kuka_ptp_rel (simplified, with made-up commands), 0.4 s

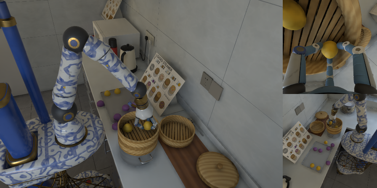R joints -14 13 -32 129 22 29 -35, 441 -91 194, 22 0 -97, 97 0 22, 43, tips 0 -30 146, 25 15 146, -26 14 146. Torso joints 581. Base. Camera 121 -741 968, 31 72 -62, 93 -37 3

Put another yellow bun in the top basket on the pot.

PTP_REL {A1 0.88, A2 1.54, A3 1.04, A4 -0.07, A5 1.58, A6 -0.92, A7 -1.43}
GRIP(44.3)
SET_thumb({thumb_x 0.0, thumb_y -5.4, thumb_z 1.1})
SET_index({index_x 7.0, index_y 4.0, index_z 2.2})
SET_middle({middle_x -7.1, middle_y 4.4, middle_z 2.4})
